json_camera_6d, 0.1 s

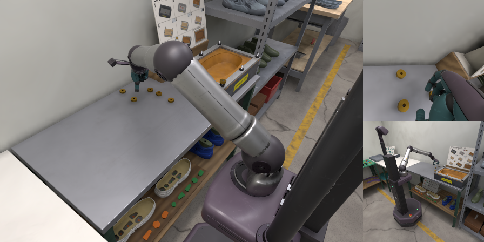R -204 -154 1127, -7 76 64, -16 -64 75, 24, tips 17 20 107, 16 74 108, 7 44 74, -10 40 66, -21 39 60. Base. Camera 1509, 7 -77 -64
{"arm": {"position": [-0.204, -0.154, 1.127], "rotation": [-0.985, 0.052, -0.162, -0.157, -0.644, 0.749], "gripper": 0.024, "thumb": [0.017, 0.020, 0.107], "index": [0.016, 0.074, 0.108], "middle": [0.007, 0.044, 0.074], "ring": [-0.010, 0.040, 0.066], "little": [-0.021, 0.039, 0.060]}, "base": [0.000, 0.000, 0.000]}

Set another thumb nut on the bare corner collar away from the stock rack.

{"arm": {"position": [-0.217, -0.134, 1.131], "rotation": [-0.985, 0.052, -0.162, -0.157, -0.644, 0.749], "gripper": 0.024, "thumb": [0.016, 0.020, 0.106], "index": [0.016, 0.074, 0.108], "middle": [0.007, 0.044, 0.074], "ring": [-0.010, 0.041, 0.066], "little": [-0.021, 0.039, 0.060]}, "base": [0.000, 0.000, 0.000]}
